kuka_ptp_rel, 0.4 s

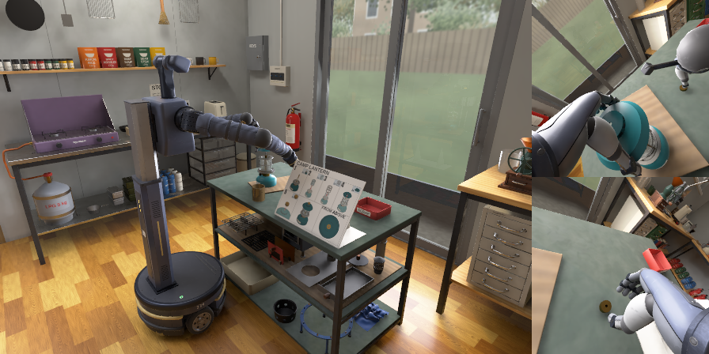R joints 72 48 -100 75 42 -61 95, 631 -400 813, 0 0 -100, 70 -71 0, 44, tips 15 17 124, 21 76 125, 4 77 125, -13 77 122, -28 79 109. L joints 69 1 -74 84 33 -79 64, 568 -143 978, 3 -10 -99, -97 25 -5, 96, tips 15 21 119, 21 -109 123, 4 -110 124, -12 -107 121, -28 -103 103. Torso joints 718. Base. Camera -606 -1650 1503, 57 74 -35, 79 -61 -1

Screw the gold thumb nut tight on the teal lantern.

R: PTP_REL {A1 -0.91, A2 -0.63, A3 0.02, A4 -1.24, A5 -0.42, A6 0.87, A7 0.24}
R: GRIP(44.3)
L: PTP_REL {A1 -0.01, A2 0.01, A3 0.02, A4 -0.06, A5 0.03, A6 0.05, A7 -0.05}
